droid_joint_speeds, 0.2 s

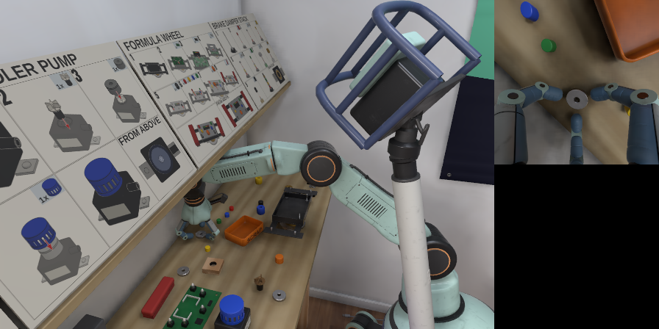R joints -35 33 58 -22 77 -87, 564 291 8, 15 -17 -97, -57 79 -23, 46, tips 0 -31 133, 27 15 132, -27 15 133. Torso joints 26. Base. Camera -172 880 691, 60 -67 -43, -76 -65 -4

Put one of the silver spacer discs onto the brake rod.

[0.24, 0.09, -0.21, 0.64, 0.11, -0.38, 0.68, 0.000, 0.000, 0.000, 0.000, 0.000, 0.000, 0.000, 0.000, 0.000, 0.000, 0.000, 0.000, 0.00]
